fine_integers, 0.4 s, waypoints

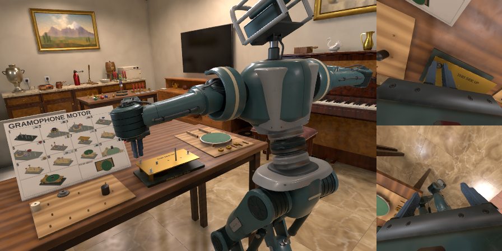R 267 -371 975, 0 0 -100, -58 -82 0, 101. L 307 456 891, 0 0 -100, 34 -94 0, 14. Base. Camera -621 671 1272, 86 -42 -28, -45 -89 -6
26744,-37064,97488,-29943,9476,78,10121,30673,45650,89101,30895,5458,67,1442,0,0,0

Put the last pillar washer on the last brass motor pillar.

26746,-37063,97486,-29944,9476,80,10121,30043,45409,88711,30906,5462,69,1239,-1,-6,-2
